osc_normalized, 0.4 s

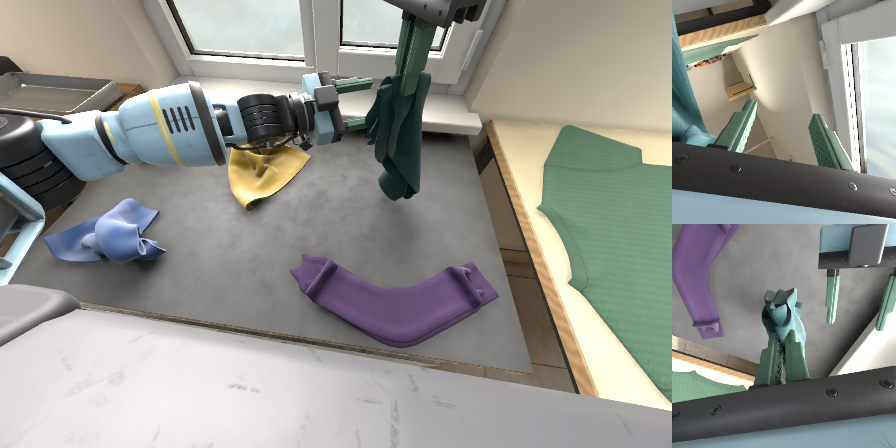R 561 -34 440, 0 0 -100, 80 60 0, 6. L 664 8 354, 47 -88 -2, 77 40 50, 60. Base. Head 9 57. Camera 227 10 590, 53 8 -84, 15 -99 0

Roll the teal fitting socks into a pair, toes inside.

[0.242, 0.138, 0.149, 0.007, 0.005, -0.199, 0.94, 0.001, 0.000, -0.006, 0.000, 0.000, 0.000, -0.09, 0.000, 0.000, 0.000, 0.000, 0.000]
